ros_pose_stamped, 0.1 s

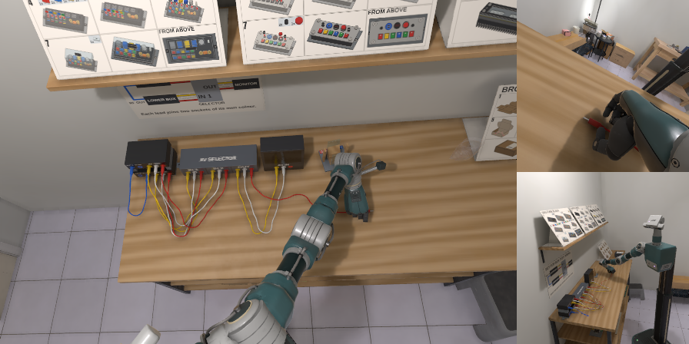R 164 -691 19, -16 -18 -97, -81 58 3, 11, tips 17 28 106, 17 66 108, 7 44 74, -10 40 66, -21 39 59. Base. Camera 8 -234 1276, 38 -19 -91, -62 -78 -10
pose: {position: {x: 0.1636, y: -0.6912, z: 0.0189}, orientation: {x: 0.454, y: -0.883, z: 0.042, w: 0.113}}
gripper: {position: 0.0115}
thumb: {thumb_x: 0.0173, thumb_y: 0.0283, thumb_z: 0.1063}
index: {index_x: 0.0174, index_y: 0.0656, index_z: 0.1076}
middle: {middle_x: 0.0065, middle_y: 0.0439, middle_z: 0.0739}
ring: {ring_x: -0.0101, ring_y: 0.0405, ring_z: 0.0659}
little: {little_x: -0.0213, little_y: 0.0391, little_z: 0.0594}
base: {forward: 0.0000, left: 0.0000, turn_left: 0.000}

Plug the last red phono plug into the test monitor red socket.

pose: {position: {x: 0.1609, y: -0.6950, z: 0.0074}, orientation: {x: 0.454, y: -0.883, z: 0.043, w: 0.113}}
gripper: {position: 0.0111}
thumb: {thumb_x: 0.0166, thumb_y: 0.0288, thumb_z: 0.1064}
index: {index_x: 0.0174, index_y: 0.0662, index_z: 0.1075}
middle: {middle_x: 0.0065, middle_y: 0.0440, middle_z: 0.0741}
ring: {ring_x: -0.0101, ring_y: 0.0404, ring_z: 0.0653}
little: {little_x: -0.0209, little_y: 0.0391, little_z: 0.0587}
